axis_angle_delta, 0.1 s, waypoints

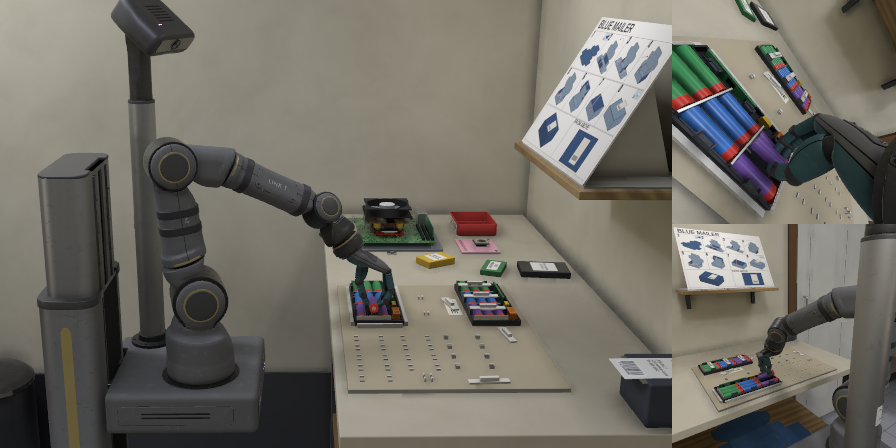R 402 76 48, 0 -10 -99, 100 0 0, 13, tips 13 26 104, 19 51 105, 6 51 105. Base. Camera 264 -1561 668, 3 96 -27, 100 -3 1

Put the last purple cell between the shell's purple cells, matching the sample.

position: 0.0 0.1 -0.4; rotation: 0.04 0.27 0.96 0.6; gripper: 0.1; thumb: 0.1 1.4 -0.4; index: -0.1 -0.7 -0.2; middle: -0.1 -0.6 -0.2
base: 0.0 -0.1 -0.1
